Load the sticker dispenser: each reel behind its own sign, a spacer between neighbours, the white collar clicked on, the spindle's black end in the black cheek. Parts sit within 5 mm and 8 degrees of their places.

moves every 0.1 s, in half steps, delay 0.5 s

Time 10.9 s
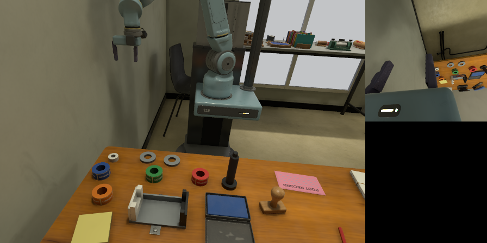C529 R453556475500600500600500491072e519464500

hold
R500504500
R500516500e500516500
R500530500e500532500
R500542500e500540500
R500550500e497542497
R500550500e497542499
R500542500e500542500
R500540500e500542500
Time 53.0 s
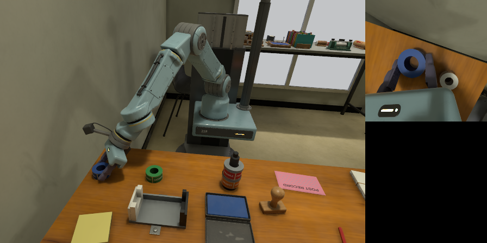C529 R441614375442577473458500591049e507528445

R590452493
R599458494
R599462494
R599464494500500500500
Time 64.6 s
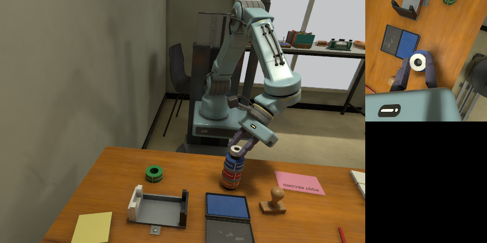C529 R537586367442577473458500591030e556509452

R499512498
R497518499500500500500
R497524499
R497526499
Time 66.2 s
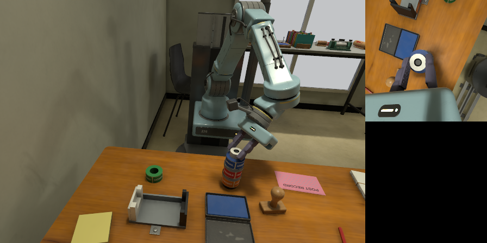C529 R537587367442577473458500591031e556509452

R500506500
R502506499500500500515
hold
hold
hold
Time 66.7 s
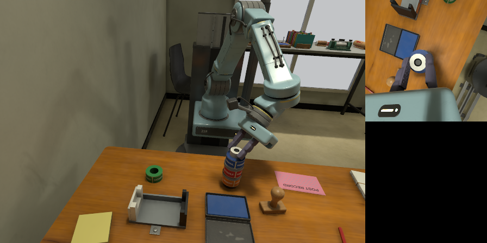C529 R537587367442577473458500591031e556509452

hold
hold
R507490506
R514478514
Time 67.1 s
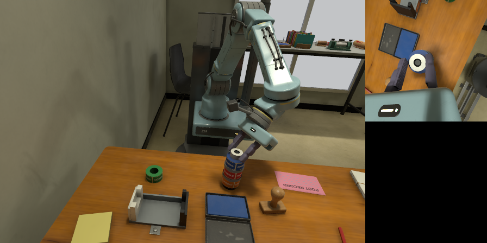C529 R538588367442577473458500591044e556509451

R524468516498498501500
R528468516497498503521
R524480516494496511500
R513502512490492517500
R506520510488490522500e518500506
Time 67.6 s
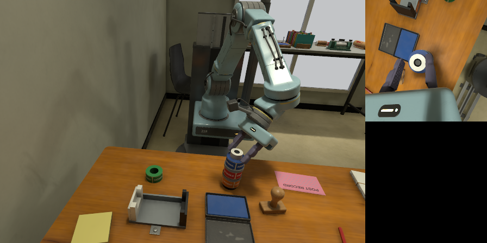C529 R538587367442577473458500591046e556509452

R502530510485488526500
R499534509483488527500
R500534511483486527500
R499534509485486526500
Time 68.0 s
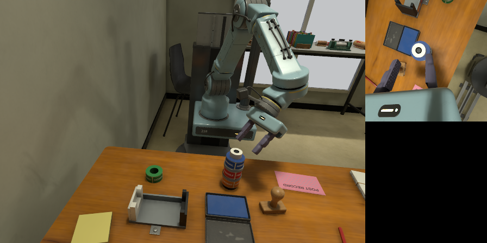C529 R543581371439573470456501590060e559506457

R502534510485488528500
R502532510485488526500
R501530508486488523500
R500522506488490518500
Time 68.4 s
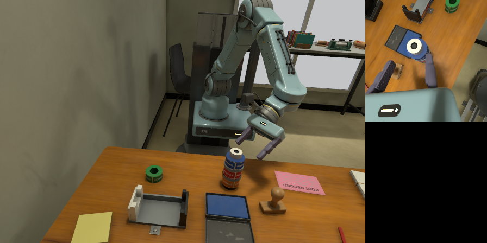C529 R544587373430557456448503586067e565506457

R502514504492494512500
R501506502
hold
hold
